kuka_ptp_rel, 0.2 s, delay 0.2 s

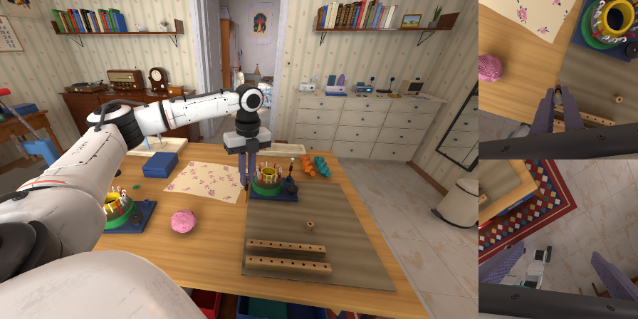R joints 129 46 -101 93 -62 106 -132, 433 -250 383, 0 0 -100, 0 -100 0, 128. L joints 95 62 -88 88 92 -96 92, 489 396 196, 0 0 -100, 92 -40 0, 15. Torso joints 381. Base. Head 46 32. Camera 133 64 573, 59 61 -52, 72 -70 0

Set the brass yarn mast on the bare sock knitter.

R: PTP_REL {A1 0.03, A2 0.02, A3 0.02, A4 0.06, A5 0.02, A6 0.01, A7 0.05}
L: PTP_REL {A1 -0.50, A2 7.89, A3 1.08, A4 1.13, A5 -0.33, A6 -0.98, A7 -0.18}
L: GRIP(0.0)
